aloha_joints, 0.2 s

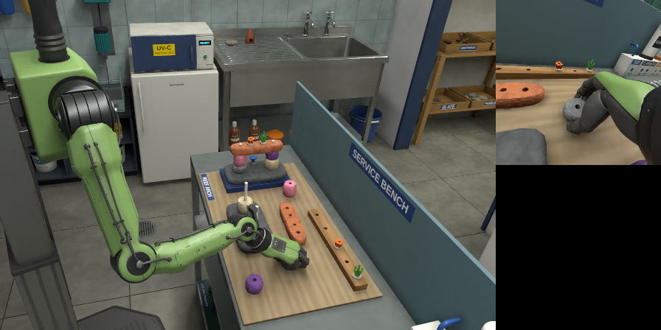R joints -2 29 94 -49 69, 522 -383 889, 37 14 -92, 64 -76 15, 49, tips 16 12 125, 24 77 125, 6 76 125, -10 40 65. Torso joints 821. Base. Camera -60 -1029 1767, 46 71 -54, 85 -52 4
[-0.039, 0.511, 1.641, -0.857, 1.200, 0.51, 0.016, 0.012, 0.125, 0.024, 0.077, 0.125, 0.006, 0.076, 0.125, -0.010, 0.040, 0.065, 0.821, 0.000, 0.000, 0.000]

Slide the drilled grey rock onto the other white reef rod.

[-0.038, 0.512, 1.639, -0.854, 1.200, 0.34, 0.017, 0.042, 0.119, 0.023, 0.063, 0.123, 0.005, 0.063, 0.121, -0.010, 0.040, 0.063, 0.821, 0.000, 0.000, 0.000]
